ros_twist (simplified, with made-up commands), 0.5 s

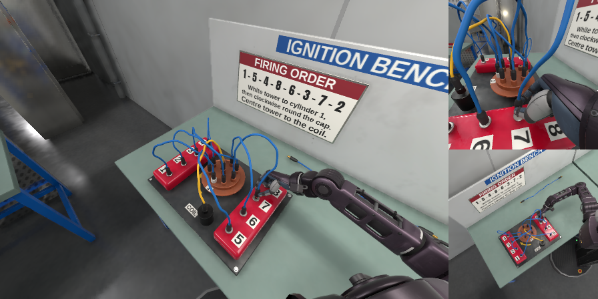R 392 -196 929, -5 62 -78, 100 9 1, 3, tips 13 28 104, 13 50 105, 6 38 53, -9 36 47, -18 35 43. Base. Camera 129 -21 1424, 68 -15 -72, -22 -98 0

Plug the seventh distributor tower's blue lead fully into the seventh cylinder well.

twist: {linear: {x: 0.000, y: 0.000, z: -0.013}, angular: {x: 0.00, y: 0.00, z: 0.00}}
gripper: {position: 0.000}
thumb: {thumb_x: 0.000, thumb_y: 0.000, thumb_z: 0.000}
index: {index_x: 0.000, index_y: 0.000, index_z: 0.000}
middle: {middle_x: 0.000, middle_y: 0.000, middle_z: 0.000}
ring: {ring_x: 0.000, ring_y: 0.000, ring_z: 0.000}
little: {little_x: 0.000, little_y: 0.000, little_z: 0.000}
cmd_vel: {linear: {x: 0.000, y: 0.000}, angular: {z: 0.000}}
